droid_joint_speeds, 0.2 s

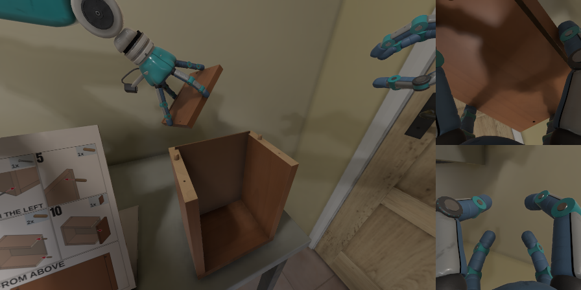R joints 38 62 -32 117 78 -39 49, 509 -176 351, 54 72 -43, 79 -25 56, 51, tips 0 -32 123, 32 0 123, 0 32 123, -32 0 123. L joints 65 65 -68 104 78 -41 -59, 555 202 271, 48 -47 -74, 48 85 -23, 123, tips 0 68 123, 90 0 113, 0 -68 123, -90 0 114. Torso joints 577. Base. Head 14 31. Camera 164 22 374, 83 21 -52, 25 -97 0

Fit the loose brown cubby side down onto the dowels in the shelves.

[-0.16, -0.52, -0.05, -0.03, -1.37, 0.32, 0.45, 0.59, 0.000, 0.000, 0.000, 0.000, 0.000, 0.000, 0.000, 0.000, 0.000, 0.000, 0.000, 0.000, 0.08, -0.09, 0.28, 0.07, -0.06, 0.16, 0.46, 0.14, 0.000, 0.000, 0.000, 0.000, 0.000, 0.000, 0.000, 0.000, 0.000, 0.000, 0.000, 0.000, -0.001, 0.000, 0.000, 0.00, 0.00, 0.00]
